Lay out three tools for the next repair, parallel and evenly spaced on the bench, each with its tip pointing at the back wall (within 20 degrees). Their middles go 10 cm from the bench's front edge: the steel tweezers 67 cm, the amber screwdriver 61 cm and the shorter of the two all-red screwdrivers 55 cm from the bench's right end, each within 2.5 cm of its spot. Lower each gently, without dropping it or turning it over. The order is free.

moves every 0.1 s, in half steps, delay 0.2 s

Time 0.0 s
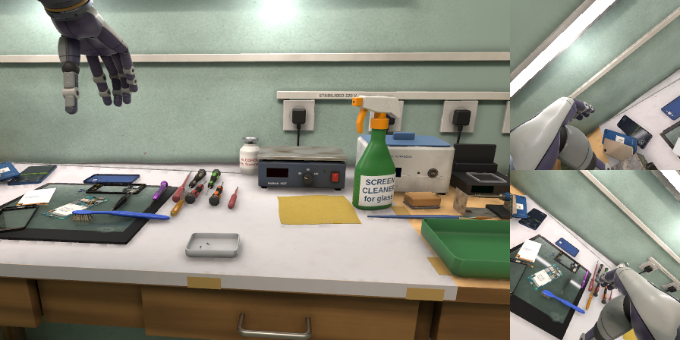C516 R438514396500600500509500600096t515488623i521606624m504606625r487607622l472604602e445414308 L347480459500600500491500400096t515512623i521394624m504394625r487393622l472396602e271463412

hold
Rm500498500
Ri498500500m500481499r500489501l500498501
Ri496500500m500456485r500458494l502476507
Ri495500500m502446462r502437467l506446496
Rm502460457r503451448l507440468
Ri498500500m502484470l505463455
Rl501490466
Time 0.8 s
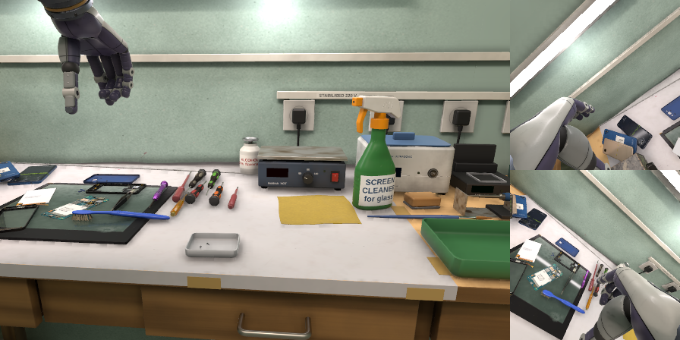C516 R438514396500600500509500600076t515488623i517605624m505552598r489549601l476561605e445414308 L347480459500600500491500400096t515512623i521394624m504394625r487393622l472396602e271463412

Rm500499494l500500486
Rt500501500i500499500m500499496r500500495l500501494
R511500494502500495500t500512501i500489501m500500497
R525500484505502484500t500515501i500487501
R535500477507502476500t500514501i500485501
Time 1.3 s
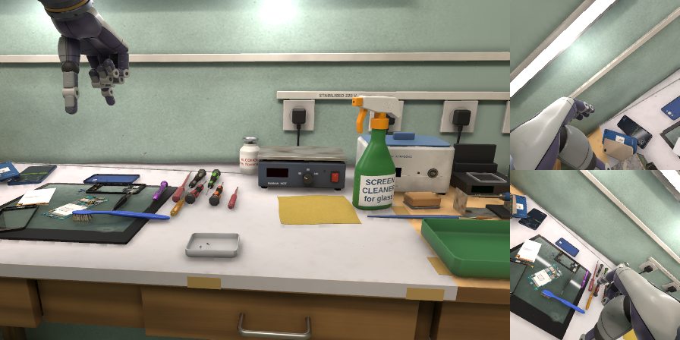C516 R438514395500600500509500600069t515489623i515604624m506543575r490540568l479539561e445414308 L347480459500600500491500400096t515512623i521394624m504394625r487393622l472396602e271463412

R540500476508502473500t500513500i500486500
R540502476508502473500t500513500i500487500
R536502478508502473500t500513500i500488500
R532500483507502476500t500511500i500488500
R528500485505500479500t500509500i500488500
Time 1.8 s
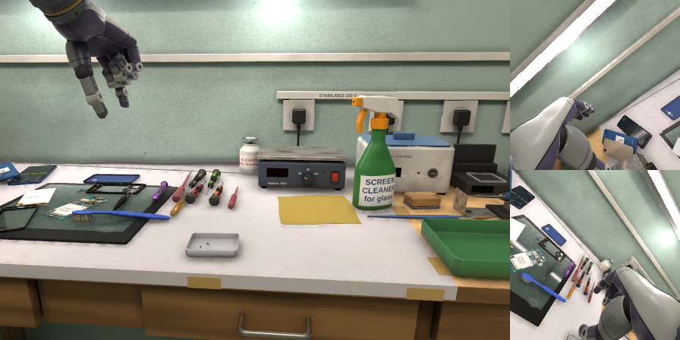C516 R449515390523597507510491599035t515512624i515580625m506544575r490540566l479539560e449423296 L347480459500600500491500400096t515512623i521394624m504394625r487393622l472396602e271463412

R518500488504500486500t500509500i500495500
R508502494t500502500i500496500
R502502499499500498500t500503500
R501500502t500502499i500497499
Rt501511498i501490498m500500498r500501498l500500498
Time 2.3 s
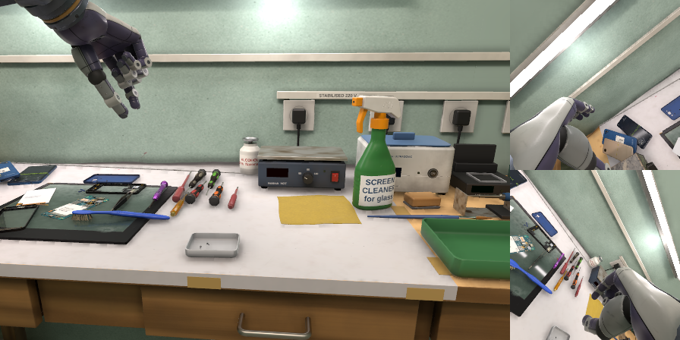C516 R454514387535593510509485599017t515524625i516568625m506544575r490540566l479539560e450429289 L347480459500600500491500400096t515512623i521394624m504394625r487393622l472396602e271463412

Rt500504499i500497499m500500499r500501500l500500499
Rt500508498i500492498m500500498r500501498l500500498 B500497503
Rt499496501i499505501m500500501r500500501l500500501 B500489509
B500478518
B500467528
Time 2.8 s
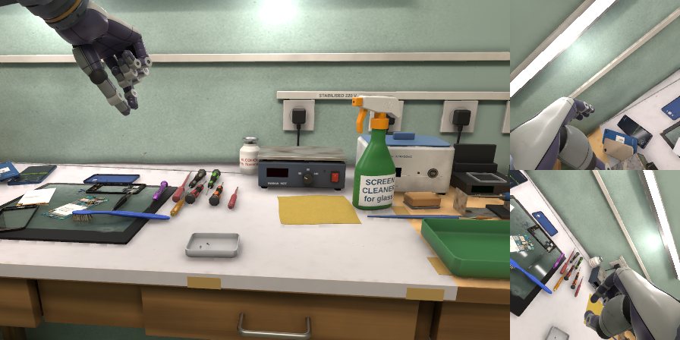C516 R454514388535593510508486599004t516533623i516560624m506544573r490541565l478539558e450428290 L347480459500600500491500400096t515512623i521394624m504394625r487393622l472396602e271463412

B499458536
B497450543
B495444549
B493439554
B490438556
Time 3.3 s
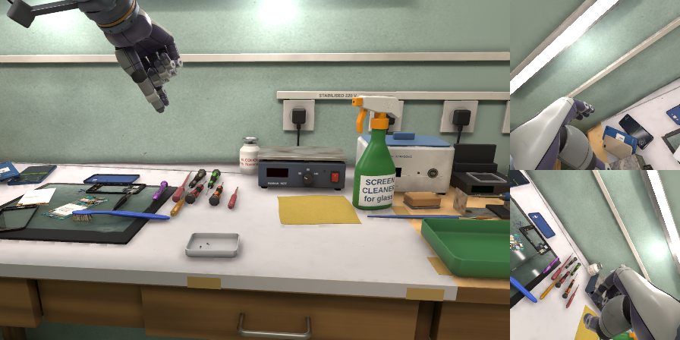C516 R464514402534593514496486599013t515527624i515566625m506544574r490540566l478539560e470428302 L349480459500600500504500400096t515512623i521394624m504394625r487393622l472396602e278463404

B487437557
B485438557
B484443554
B482448551
B482455546
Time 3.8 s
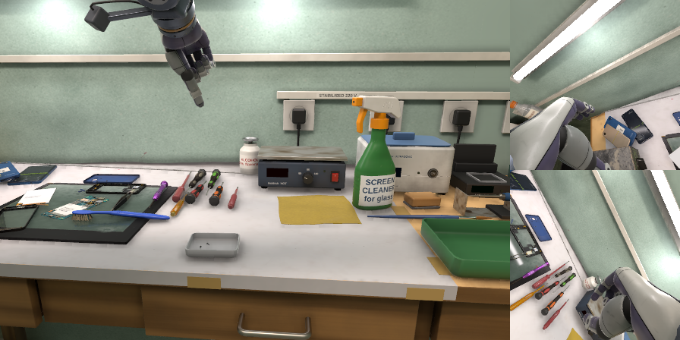C516 R475514421530593521475486596013t515527624i515566625m506544574r490540566l478539560e502428326 L350480452500600500525500403096t515512623i521394624m504394625r487393622l472396602e292463384

B484462540
B486470533
B489478524
B492486515
hold
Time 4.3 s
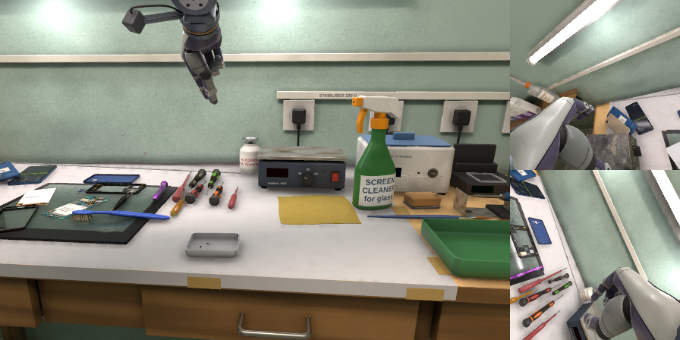C516 R479514432526593526460486591013t515527624i515566625m506544574r490540566l478539560e521428344 L350480444500600500540500408096t515512623i521394624m504394625r487393622l472396602e305463367

hold
hold
hold
hold
hold
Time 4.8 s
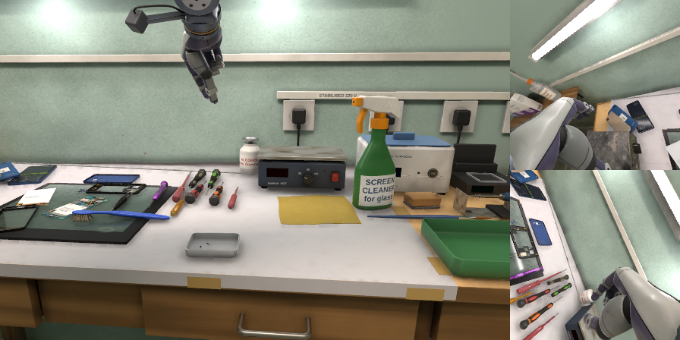C516 R478514433526593526459486590013t515527624i515566625m506544574r490540566l478539560e523428346 L350480443500600500541500409096t515512623i521394624m504394625r487393622l472396602e307463364

hold
hold
hold
R507518501496486500500t501503500i500499500
R514538501490474503500t501511498i501491498m500500498r500500498l501500499
